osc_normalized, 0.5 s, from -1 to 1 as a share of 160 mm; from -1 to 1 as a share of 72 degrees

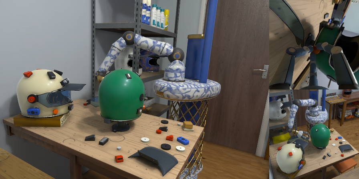R 470 -94 109, 0 86 -52, 29 50 82, 16, tips 0 -11 142, 18 5 146, -17 5 146. Base. Camera 1078 852 429, -61 -77 -21, -79 61 5

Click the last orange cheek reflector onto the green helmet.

[0.018, 0.059, 0.020, 0.009, -0.003, 0.000, 0.99, 0.000, 0.000, 0.000, 0.000, 0.000, 0.000, 0.000, 0.000, 0.000, 0.000, 0.000, 0.000]
